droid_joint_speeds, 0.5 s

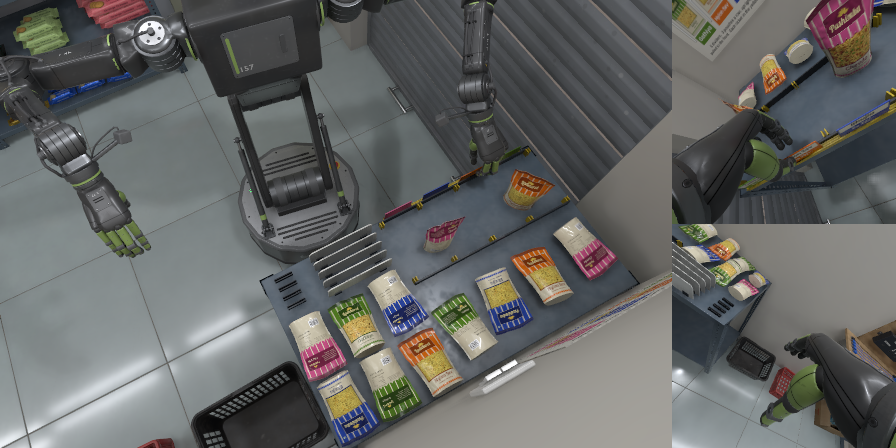R joints 73 93 -58 121 88 -68 19, 401 -379 245, -1 1 -100, 98 19 -1, 96, tips 15 -12 123, 21 106 124, 4 106 125, -13 107 122, -28 104 102. L joints 69 91 -90 112 51 -43 51, 423 460 62, 0 2 -100, -98 -20 -1, 18, tips 15 -31 125, 24 -63 126, 6 -64 126, -10 -40 66, -22 -39 60. Torso joints 464. Base. Camera 919 -42 1170, -38 8 -92, 30 95 -4

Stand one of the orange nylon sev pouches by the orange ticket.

[0.00, 0.00, 0.00, 0.00, 0.00, 0.00, 0.00, 0.00, 0.000, 0.000, 0.000, 0.000, 0.000, 0.000, 0.000, 0.000, 0.000, 0.000, 0.000, 0.000, 0.000, 0.000, 0.000, 0.22, -0.01, 0.35, 0.15, 0.72, -0.32, -0.88, 0.81, 0.000, 0.000, 0.000, 0.000, 0.000, 0.000, 0.000, 0.000, 0.000, 0.000, 0.000, 0.000, 0.000, 0.000, 0.000, 0.000, 0.000, 0.000, 0.000]
